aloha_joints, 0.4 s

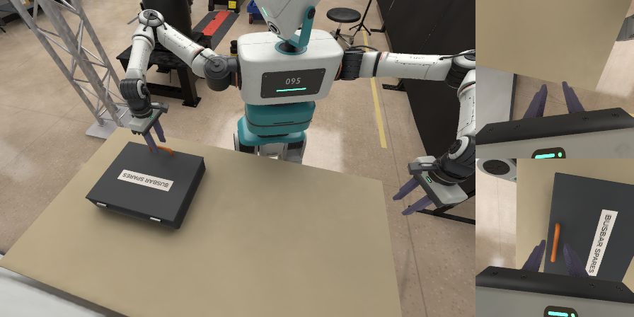R joints 65 138 -75 132 -78 76 -73, 146 -507 138, 0 0 -100, 93 -37 0, 47. L joints 114 49 -117 90 105 -82 -53, 505 303 152, 0 0 -100, -100 -1 0, 40. Torso joints 395. Base. Camera 746 -230 780, -61 4 -79, 10 99 -2
[1.981, 0.852, -2.035, 1.567, 1.836, -1.430, -0.928, 0.31, 1.140, 2.401, -1.314, 2.309, -1.366, 1.330, -1.267, 0.37, 0.395, 0.000, 0.000, 0.000]

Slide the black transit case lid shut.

[1.981, 0.852, -2.035, 1.568, 1.835, -1.429, -0.927, 0.31, 1.189, 2.444, -1.141, 2.332, -1.237, 1.498, -1.253, 0.47, 0.395, 0.000, 0.000, 0.000]
